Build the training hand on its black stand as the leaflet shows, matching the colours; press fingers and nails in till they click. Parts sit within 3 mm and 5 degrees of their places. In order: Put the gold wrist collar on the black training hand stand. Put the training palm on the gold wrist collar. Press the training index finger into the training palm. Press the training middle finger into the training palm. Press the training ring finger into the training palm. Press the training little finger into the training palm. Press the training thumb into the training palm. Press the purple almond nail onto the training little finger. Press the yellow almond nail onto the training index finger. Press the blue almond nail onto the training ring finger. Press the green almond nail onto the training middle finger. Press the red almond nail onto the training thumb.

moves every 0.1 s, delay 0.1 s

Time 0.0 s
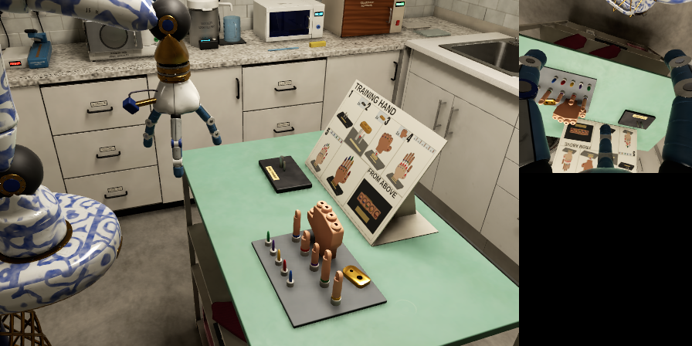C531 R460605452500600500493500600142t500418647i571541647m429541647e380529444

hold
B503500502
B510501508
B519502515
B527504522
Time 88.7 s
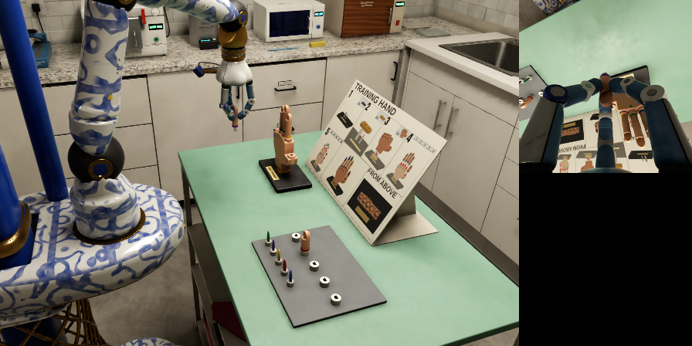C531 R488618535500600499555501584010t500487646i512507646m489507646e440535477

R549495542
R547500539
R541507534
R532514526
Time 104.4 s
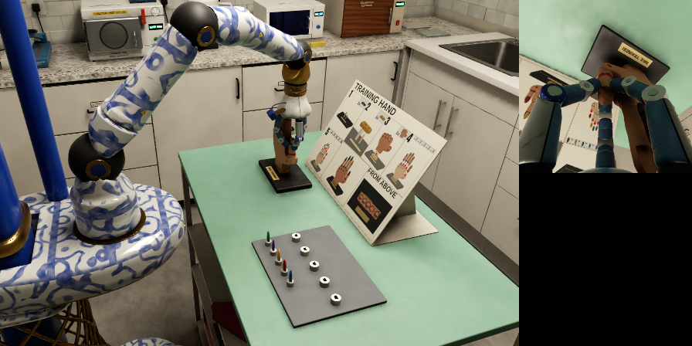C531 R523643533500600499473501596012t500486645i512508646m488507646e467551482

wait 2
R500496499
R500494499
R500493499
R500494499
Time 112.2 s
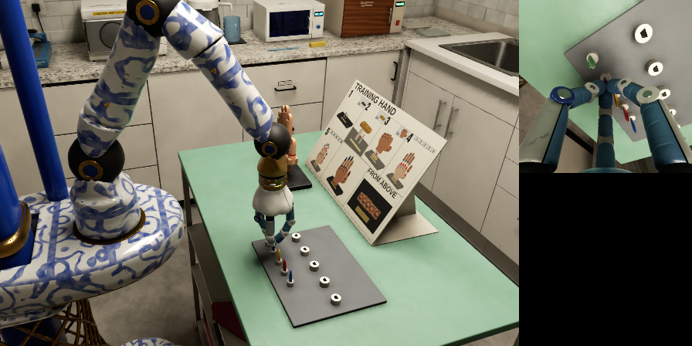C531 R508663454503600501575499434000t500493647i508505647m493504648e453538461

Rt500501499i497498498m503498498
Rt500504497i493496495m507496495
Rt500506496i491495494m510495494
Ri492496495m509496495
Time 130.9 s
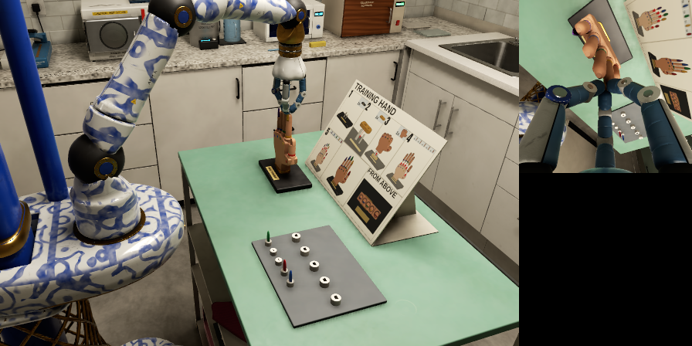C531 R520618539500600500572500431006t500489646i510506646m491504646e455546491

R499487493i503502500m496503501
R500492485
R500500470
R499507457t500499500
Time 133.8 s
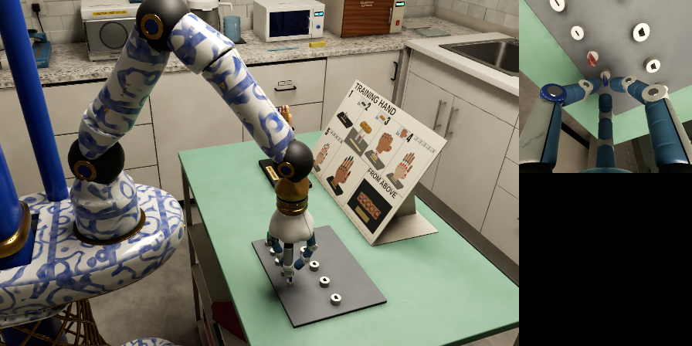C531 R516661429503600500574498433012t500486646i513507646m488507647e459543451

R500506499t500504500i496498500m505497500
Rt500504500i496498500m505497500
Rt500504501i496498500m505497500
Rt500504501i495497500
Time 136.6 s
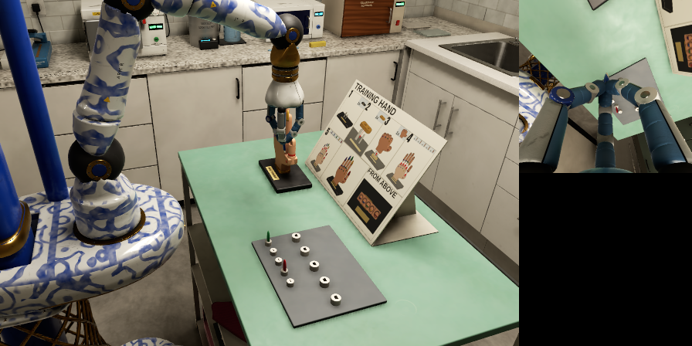C531 R515619499501600499573499432000t500492646i507504646m496502647e441534471

R498475559501501501500
R499475559
R499477558
R499481556i493495496m508497496
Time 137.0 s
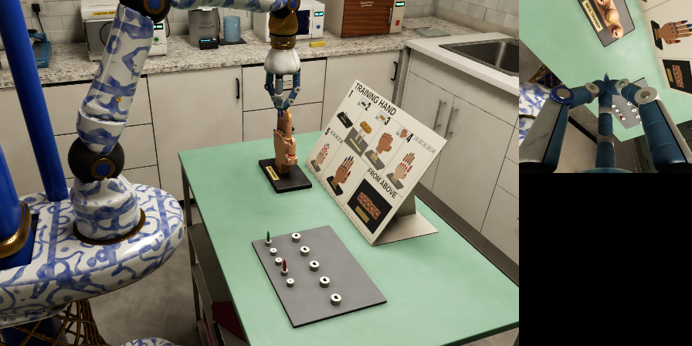C531 R514607528500600500573500431000t500492646i507504646m496502647e448540483

R499489549
R500498540
R500508528
R500516517
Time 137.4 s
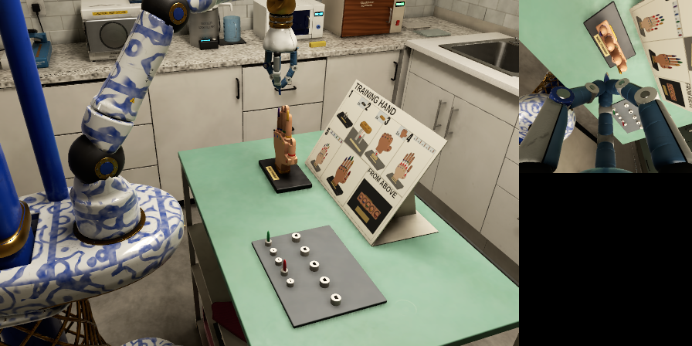C531 R514603547500600500573500431000t500492646i507503646m496502647e453547493

R500519508
R501518502
R500511500
R500503499
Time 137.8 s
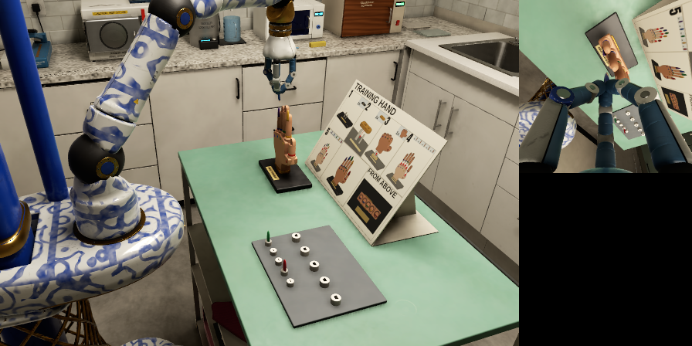C531 R514611550500600500573500431000t500492646i507503646m496502647e454548494

hold
hold
R501502498500498500500
R503505497500495500500
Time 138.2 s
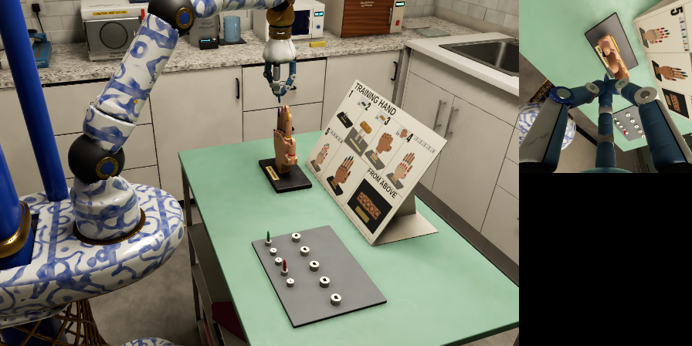C531 R514611550500600500573500431000t500492646i507503646m496502647e454547494

R504507498
R504508500
R503507501
R503506501
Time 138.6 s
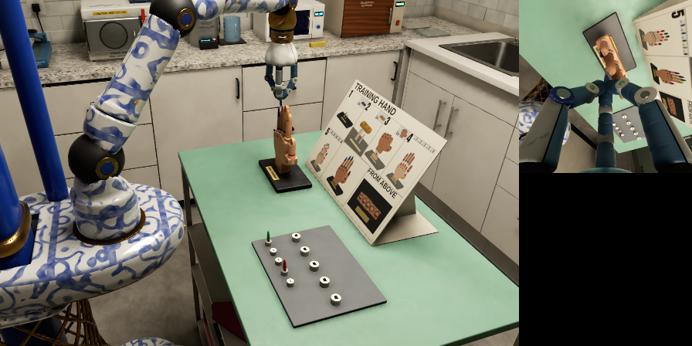C531 R515614550500600500576500435000t500492646i507503646m496502647e455548494

R502505500
R501504500
R500503499
R500502499
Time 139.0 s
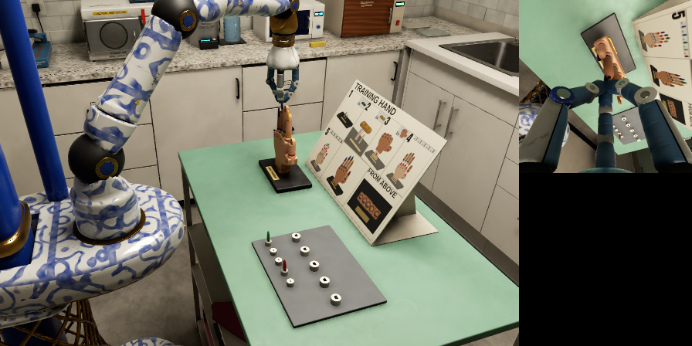C531 R516616550500600500576500435000t500492646i507503646m496502647e456549495

R501502499
R501503500
hold
hold
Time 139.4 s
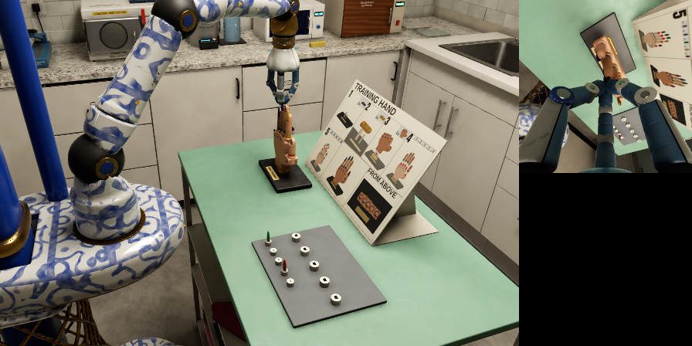C531 R516617550500600500576500435000t500492646i507503646m496502647e456549495

Rt501506497i491495495m506497496
hold
R500500500t501507496i490494494m508496495
R500503501t501510495i487493492m512494493
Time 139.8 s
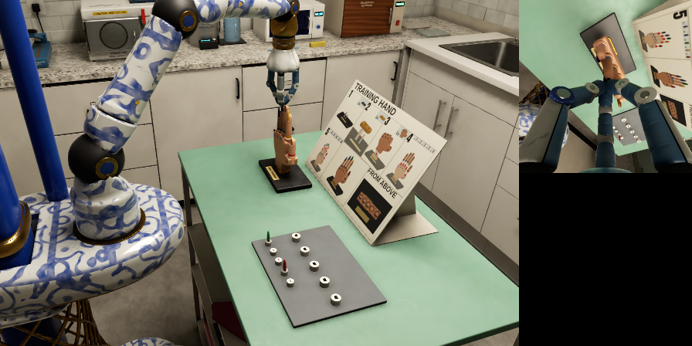C531 R516617550500600500576500435000t500492646i507503646m496502646e456549495

R501505502t501510494i487492491m512494492
R501506502t501510494
R500508501t501509495
R500510500t501509496
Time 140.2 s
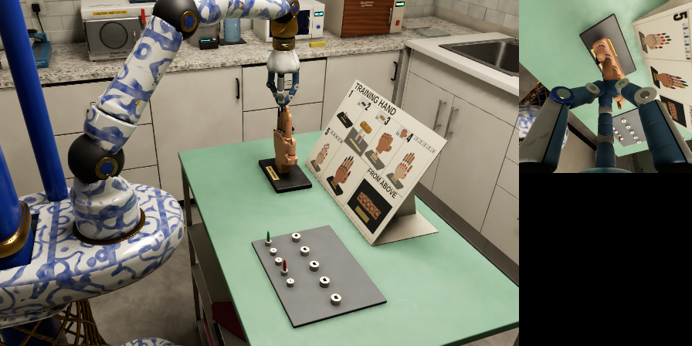C531 R516618550501600500576500435000t500493645i507503646m496502646e456549495

R500511500t501509496i487492492
R501511500i487493492m513493492
R501509501
R501505501
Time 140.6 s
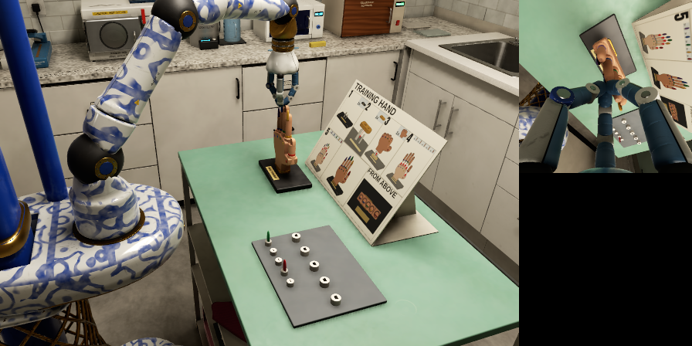C531 R516619550501600501576500435000t500493645i507504646m496502646e456549495

R501500500
R501497500
R501495500
R500495500
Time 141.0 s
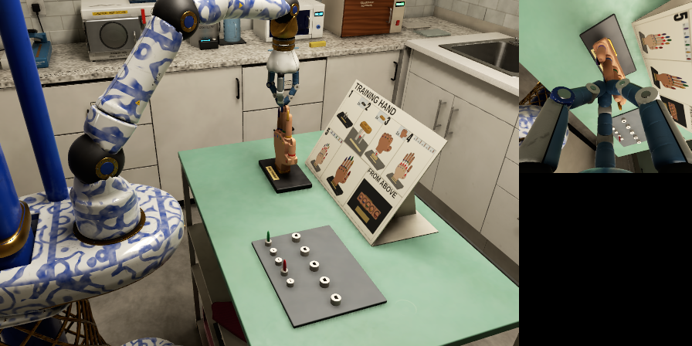C531 R516618550500600500576500435000t500493646i507504646m496501646e456549495

Ri486492491m513495492
hold
Ri486491491
Rt500506496i489493493m510496494
R500500500t500502499i496498498m503499498
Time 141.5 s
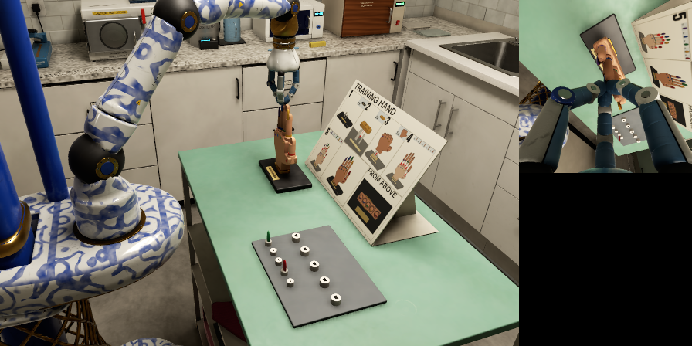C531 R516617550500600500576500435000t500493646i507504646m496501646e456549495

R500502500t500499500i500501500m499500500
R500502500t500499500i501501500m499501500
Rt500498500i501501499m498501500
Rt500497500i502501499m498502500
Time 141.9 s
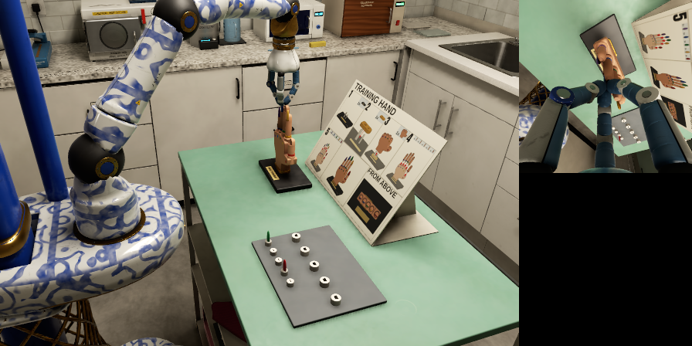C531 R516618550500600500576500435000t500492646i509505647m495501646e456549495

R500499499t500494500i505503499m493504500
R500490499t500494500i504502500m493505500
R500481498m494505501
R500479494t500498501
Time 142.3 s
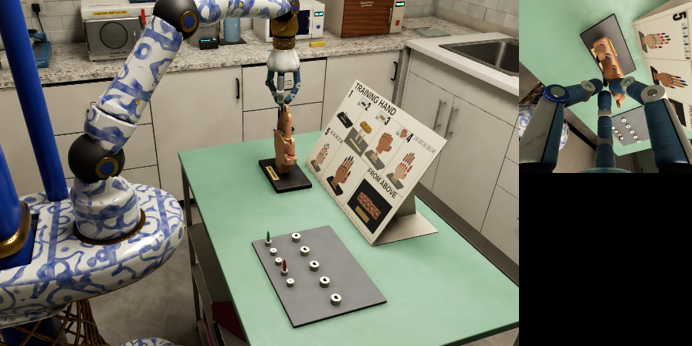C531 R516615550501600500576500435011t500486646i513507646m489505646e456549495

R501482486
R503491474
R504502462
R505514451
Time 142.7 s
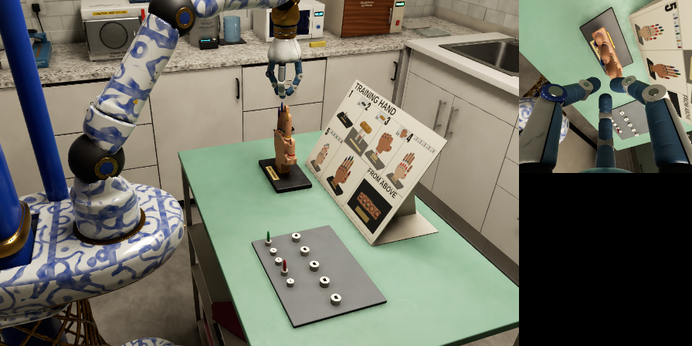C531 R517610542501600500576500435014t500484647i513508646m487507646e453545489

R505522444
R503526441
R501528440500501499500
R498528441
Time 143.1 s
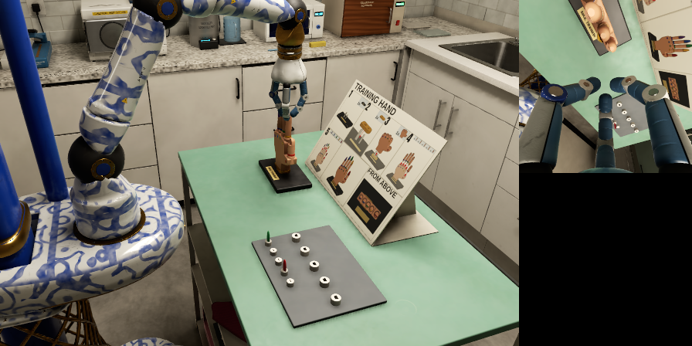C531 R519618522500600501576500435014t500484647i513508646m487507646e450540480

R495528440
R491528441499500499500
R488528442
R485528443
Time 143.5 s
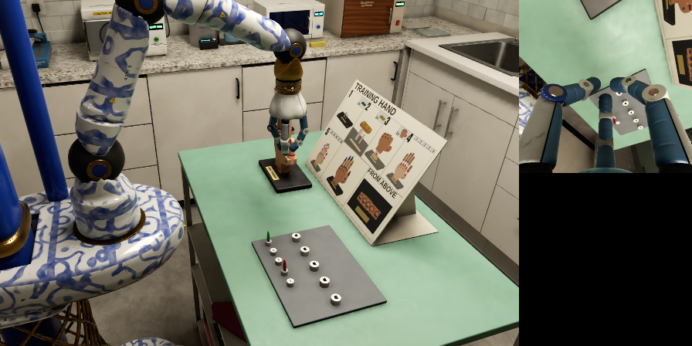C531 R516632494502600501575499434014t500484647i513508646m487507646e443535469

R483529444
R482532446500501500500
R483534452
R486536463
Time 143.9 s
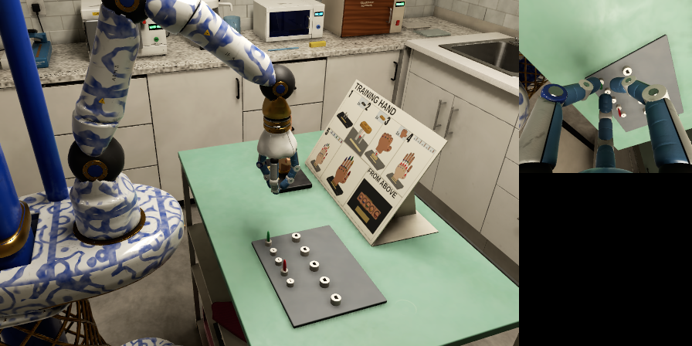C531 R508645471503600501575499433014t500484647i513508646m487507646e442534464

R491535476
R496530488499500499500
R499522496
R500511499
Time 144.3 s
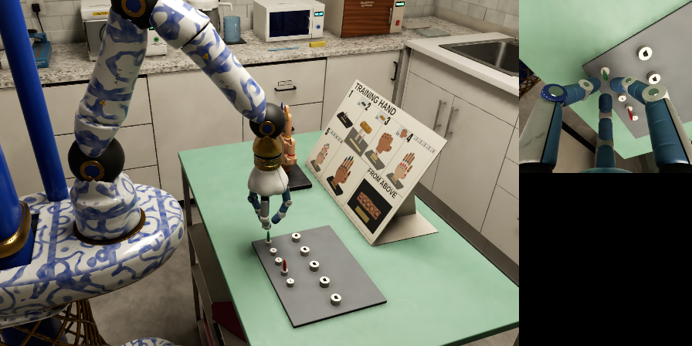C531 R505657462503600501575499433014t500484647i513508646m487507646e447536463

hold
hold
hold
R500504501500500501500t500505500i497498501m504498500
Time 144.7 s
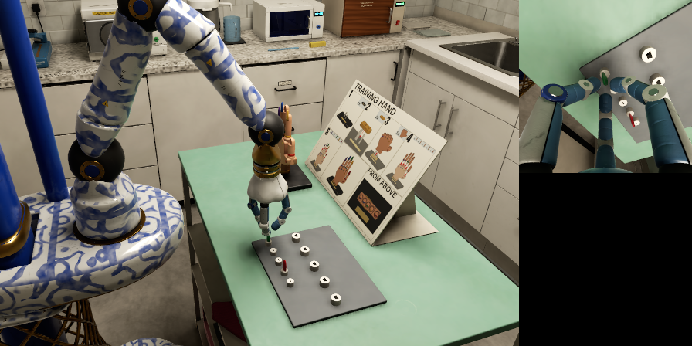C531 R505660461503600500575498433014t500484647i513508646m487507646e449537463

R499509501
Rt500506500i496498500m504497500
R500503500t500506500i495497500m504497500
R500500500t500505500i495497500m504497500
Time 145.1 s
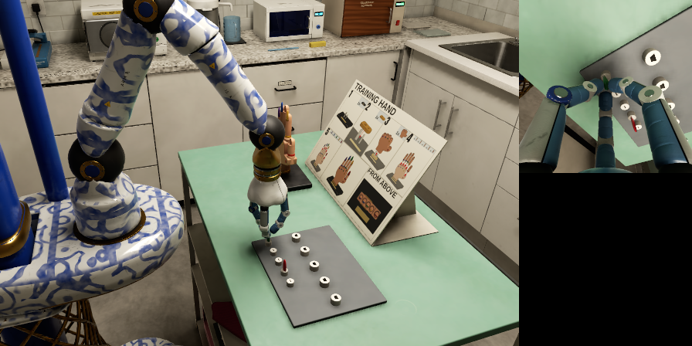C531 R505663462502600500575499433005t500490647i510506647m491505647e451538463

Rt500505500i495497500m505498500
Rt500503498i497498498m503499498
Rt500506496i493496495m507496495
Rt500507495i491495493m509495494
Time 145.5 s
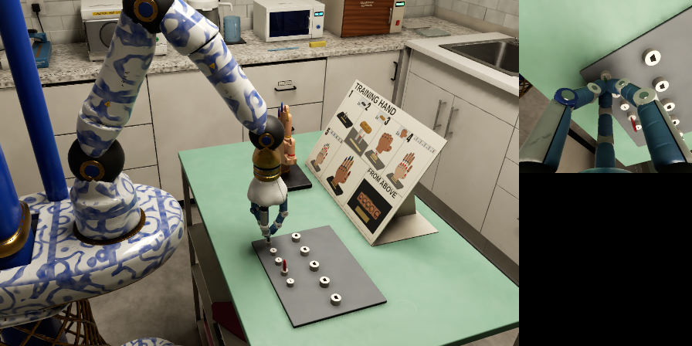C531 R505663462502600501575498433000t500493648i508504648m493504648e451538463

Rm508495495
Rt500506497
R500499500m508496495
R500494500
R500488500
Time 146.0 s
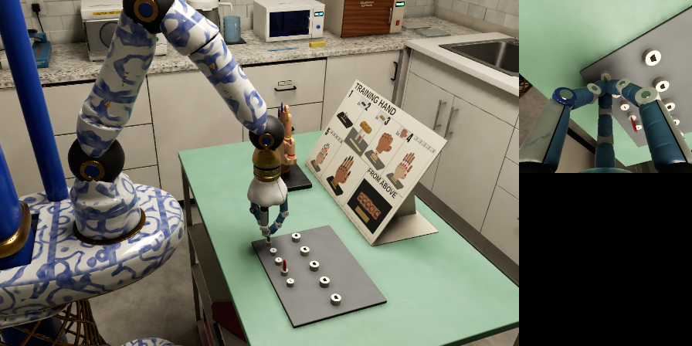C531 R505662462502600501575499433000t500494646i507504646m494503646e450537463

R500481502
R499474507
R498467518
R496462531
